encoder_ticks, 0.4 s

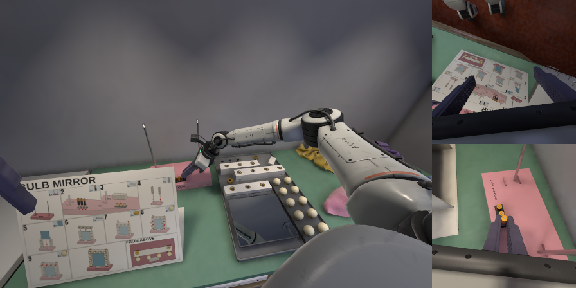R joints 89 53 -112 83 -69 30 -28, 624 -241 83, 47 45 -76, 70 -72 0, 13. L joints 134 34 -105 95 127 -98 59, 412 154 380, 0 0 -100, 0 100 0, 128. Torso joints 398. Base. Head -37 33. Camera 141 -53 567, 67 -51 -55, -60 -80 0
3066,2648,776,2990,1264,2388,1735,13,3576,2434,851,3129,3491,935,2717,128,398,0,0,2048,1627,2424

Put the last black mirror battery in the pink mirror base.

3028,2635,782,2966,1270,2366,1713,0,3575,2433,851,3128,3491,935,2717,128,398,0,0,2048,1628,2424
